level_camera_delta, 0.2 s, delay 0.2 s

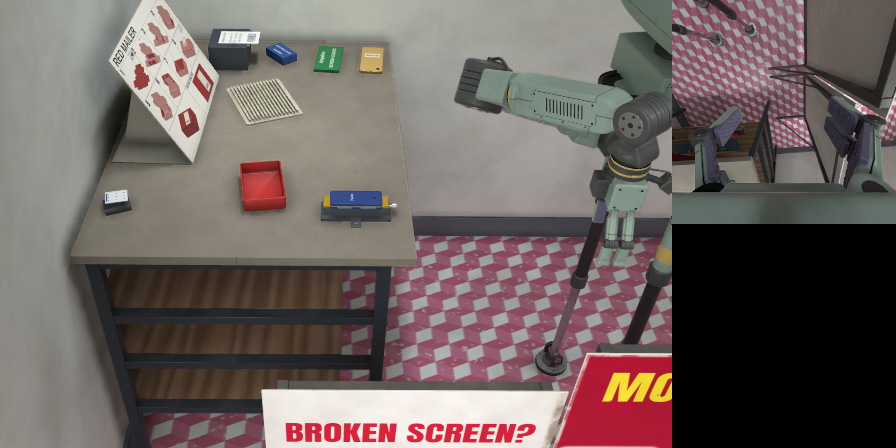R 481 838 962, 0 100 0, -9 0 -100, 103. Base. Camera 1034, 1 64 76, 100 -1 0

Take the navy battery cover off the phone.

R432505551501557500499
